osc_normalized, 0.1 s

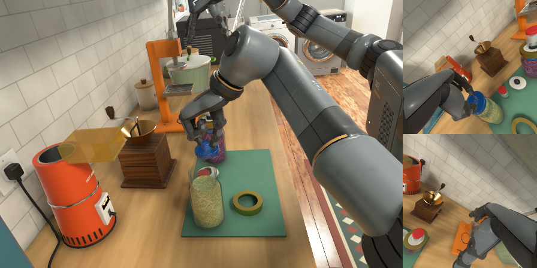R 599 -160 387, 0 0 -100, 100 0 0, 96, tips 17 -13 122, 29 106 124, 6 107 125, -18 107 121. L 524 199 233, 0 0 -100, -100 1 0, 6, tips 16 -31 123, 25 -62 124, 6 -45 64, -14 -42 57. Camera 348 691 542, 31 -82 -48, -95 -28 -12

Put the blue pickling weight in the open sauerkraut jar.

[0.000, 0.000, 0.000, 0.000, 0.000, 0.000, -1.00, 0.000, 0.000, 0.000, 0.000, 0.000, 0.000, 0.000, 0.000, 0.000, 0.000, 0.000, 0.000, 0.016, 0.015, -0.067, 0.000, 0.000, 0.000, 1.00, 0.000, 0.000, 0.000, 0.000, 0.000, 0.000, 0.000, 0.000, 0.000, 0.000, 0.000, 0.000]
